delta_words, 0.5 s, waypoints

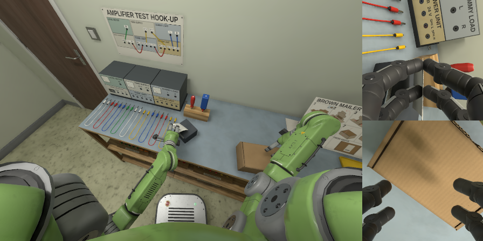R 495 612 259, 5 100 6, -86 8 -50, 70, tips 18 -43 145, 18 43 145, -18 43 145, -18 -43 145. L -49 619 388, 4 43 90, 34 -86 39, 0, tips 18 7 145, 18 -7 145, -18 -6 146, -18 8 146. Base. Camera 783, 0 81 58, 100 0 0

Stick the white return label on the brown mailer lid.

R right 0 open 1t500500500i500500500m500500500r500500500 L left 2 up 33 near 25 ccw 23t500499500i500503499m500504498r500495498 B500500500
